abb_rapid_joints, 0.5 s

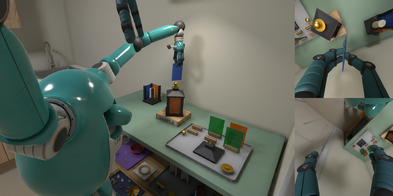R joints -6 146 82 88 -38 115 152, 237 -178 550, 25 0 -97, 0 100 0, 126, tips 0 -75 146, 12 74 147, -12 74 147. L joints 117 87 -94 54 -72 108 103, 454 556 336, 2 -6 -100, -37 93 -6, 0, tips 0 8 145, 12 -7 146, -12 -7 147. Torso joints 478. Base. Camera 278 -582 561, -2 92 -38, 100 2 0
T_ROB_R: MoveAbsJ [-6.1,146.3,82.3,87.5,-37.5,115.3,151.8], vmax, fine, tool0;
T_ROB_R: g_MoveTo 126.1;
T_ROB_R: Set_thumb [0.0,-74.9,145.6];
T_ROB_R: Set_index [11.5,73.6,146.7];
T_ROB_R: Set_middle [-11.5,73.6,146.7];
T_ROB_L: MoveAbsJ [117.3,87.2,-93.8,53.5,-71.9,107.5,103.4], vmax, fine, tool0;
T_ROB_L: g_MoveTo 0.0;
T_ROB_L: Set_thumb [0.0,7.6,145.1];
T_ROB_L: Set_index [11.5,-7.2,146.1];
T_ROB_L: Set_middle [-11.5,-6.8,146.7];
Set_torso [477.8];
Set_base [0.0,0.0,0.0];

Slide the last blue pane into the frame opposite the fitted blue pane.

T_ROB_L: MoveAbsJ [112.7,104.7,-94.7,64.6,-73.5,102.9,112.6], vmax, fine, tool0;
T_ROB_L: g_MoveTo 0.4;
T_ROB_L: Set_thumb [0.0,-7.0,136.8];
T_ROB_L: Set_index [11.5,4.7,140.5];
T_ROB_L: Set_middle [-11.5,5.6,140.9];
Set_base [-0.1,-0.2,0.0];
